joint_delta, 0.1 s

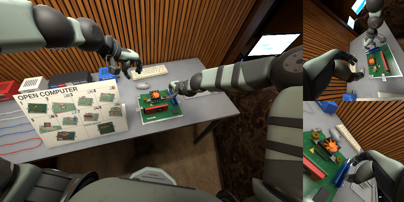R joints 125 10 33 103 21 16 -21, 565 -57 125, 9 2 -100, 94 33 10, 35, tips 13 15 104, 20 63 105, 5 63 105, -8 34 55. L joints 170 23 23 118 11 -23 -35, 464 120 342, 4 0 -100, -78 63 -4, 32, tips 13 -17 104, 20 -62 105, 5 -62 105, -8 -34 55. Torso joints 727. Base. Head 7 54. Camera 126 9 650, 58 7 -81, 12 -99 0

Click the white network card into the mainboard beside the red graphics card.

R471557463447436482408501t500499500i500500500m500500500r500500499 L501500500500500499500499t500500500i500499500m499499499r500500500
